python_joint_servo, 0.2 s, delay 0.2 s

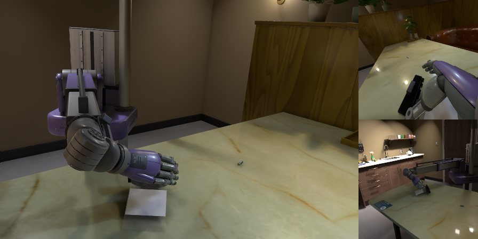R joints -25 91 240 56 -113 -41, 530 396 93, -76 -9 -65, -12 99 0, 93, tips 15 -28 111, 21 121 107, 4 123 111, -13 124 107, -30 117 85. Torso joints 452. Camera 1174 510 443, -95 -6 -31, -8 99 7
arm.servo_j([-0.434, 1.584, 0.240, 0.983, -1.978, -0.720])
arm.gripper.move(0.093)
arm.move_thumb(0.015, -0.028, 0.111)
arm.move_index(0.021, 0.121, 0.107)
arm.move_middle(0.004, 0.123, 0.111)
arm.move_ring(-0.013, 0.124, 0.107)
arm.move_little(-0.030, 0.117, 0.085)
torso.move(0.452)

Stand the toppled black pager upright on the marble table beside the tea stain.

arm.servo_j([-0.440, 1.564, 0.228, 0.968, -1.949, -0.738])
arm.move_middle(0.004, 0.122, 0.111)
arm.move_ring(-0.013, 0.124, 0.108)
arm.move_little(-0.030, 0.118, 0.085)
